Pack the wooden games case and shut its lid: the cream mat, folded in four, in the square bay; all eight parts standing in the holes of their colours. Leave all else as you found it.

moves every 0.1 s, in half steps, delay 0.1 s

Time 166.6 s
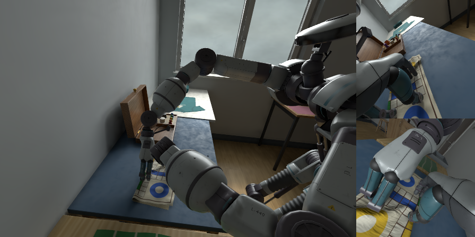C526 R473651403500600497494497400059t521518653i530598655m505598655e538531489 L500650401500600502494502400059t521482653i530402654m506403654e565586288

Ri500495500m500495500 L500504500i500505500m500505500
Rt500505500i500495500m500495500 Lt501495500i500505500m500505500
Ri500495500m500495500 Lt501495500i500505500m500505500
Ri500495500m500495500 Li500505500m500505500
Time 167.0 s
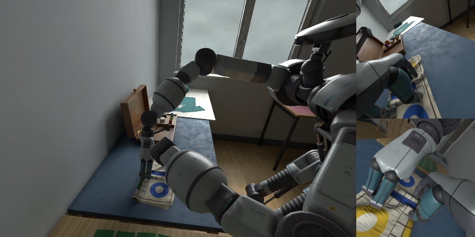C526 R473651403500600497494497400047t521522653i530590655m506590655e538531489 L500650401500600502494502400048t521478653i530410655m506410655e565586287

Rt500504500i500495500m500495500 Lt501495500i500505500m500505500
Rt500505500i500495500m500495500 Lt501495500i500505500m500505500
Ri500495500m500495500 Lt500494500i500505500m500505500
Rt500505500i500495500m500495500 Lt500494500i500505500m500505500
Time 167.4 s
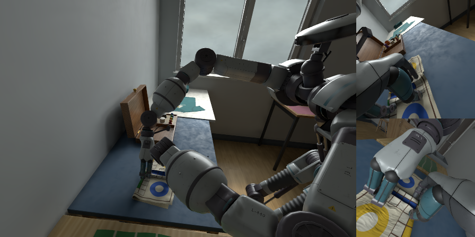C526 R473651403500600497494497400039t521525653i530584655m506584655e538531489 L500650401500600503494503400039t521475654i530416655m506416655e565586287

Rt501505500i500495500m500495500 Lt500494500i500505500m500505500
Rt501506500i500495500m500495500 Lt501493500i500505500m500505500
Rt501506500i500495500m500494500 Lt501493500i500505500m500505500
Rt500506500i500495500m500494500 Lt501493499i500505500m500505500
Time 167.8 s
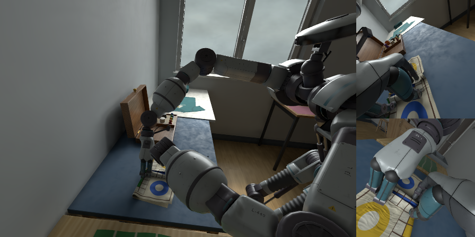C526 R473651403500600497494497400028t521529654i529578655m506578655e538531489 L500650401500600503494503400027t521470654i530422655m506422655e565586287

Rt500506500i500495500m500494500 Lt500493499i500505500m500505500
Rt500507500i500495500m500494500 Lt500493500i500505500m500505500
Rt500507500i500495500m500494500 Li500505500m500505500
Rt500507500i500495500m500494500 Lt501495500i500505500m500505500
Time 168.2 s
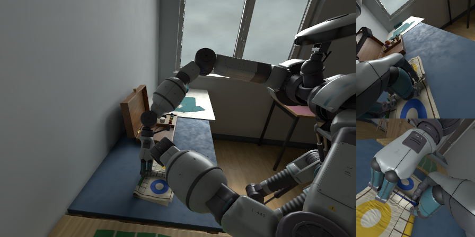C526 R473651403500600497494497400016t521535654i529572655m506571655e538531489 L500650401500600503494503400015t521463654i530428655m506428655e565586287

Rt500507500i500494500m500494500 Lt501493500i500506500m500505500
Rt500508499i500494500m500493499 Lt501493500i500506500m500506500
Rt500508499i500494500m500493499 Lt500493500i500506500m500506500
Rt500507499i500493499m500494499 Lt500492499i500506499m500506499
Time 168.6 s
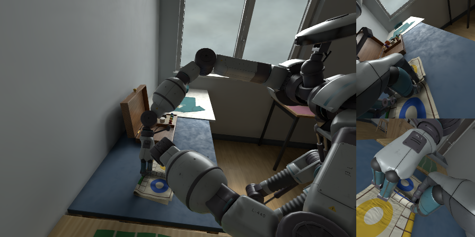C526 R473651403500600497494496400005t521541654i529567655m506566655e538531489 L500650401500600503494503400005t521459654i530433655m506434655e565586287

R500506500i500495498m500497498 Lt501494499i500506499m500505499
Rt501514496i500491496m501494497 Lt501490497i500506498m500503498
Rt502520494i500487495m501492496 Lt502484495i499510496m500505497
Rt502520494m501492497 Lt503477493i499513495m500507496
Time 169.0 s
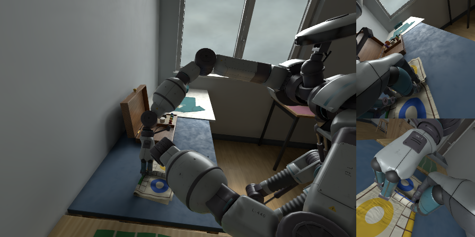C526 R473651403500600496494496400001t521543654i530565655m506564655e538531489 L500650401500600503494503400001t521458654i530436655m506436655e565586287

Ri499486495
hold
hold
R499478501501500499500e501494510 L500478500i499513495
R499448501e508478526 L500448500
